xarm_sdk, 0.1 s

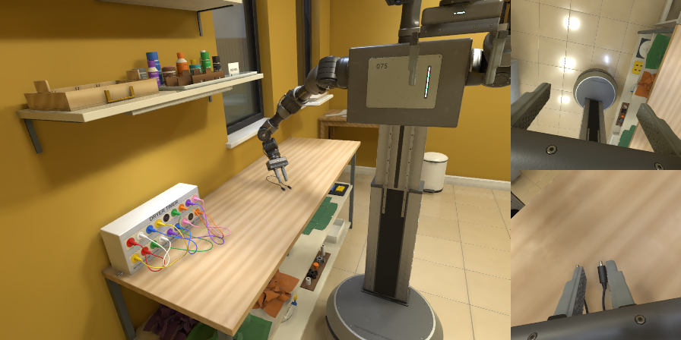R -44 -554 59, 35 51 -79, 83 -56 0, 27. L 574 128 642, 0 0 -100, 0 -100 0, 110. Base. Camera 1245 120 717, -77 -51 -38, -52 85 -8
right.set_servo_cartesian([-43.7, -554.1, 59.4, 179.9, -38.0, 56.0])
right.set_gripper_position(206)
left.set_servo_cartesian([573.7, 127.9, 642.0, -180.0, 0.0, 0.0])
left.set_gripper_position(850)
base.move(0.0, 0.0, 0.0)

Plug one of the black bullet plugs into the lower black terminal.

right.set_servo_cartesian([-42.4, -554.5, 55.6, 179.9, -38.0, 55.7])
left.set_servo_cartesian([573.8, 127.7, 642.0, -180.0, 0.0, 0.0])
base.move(0.1, 0.0, 0.0)
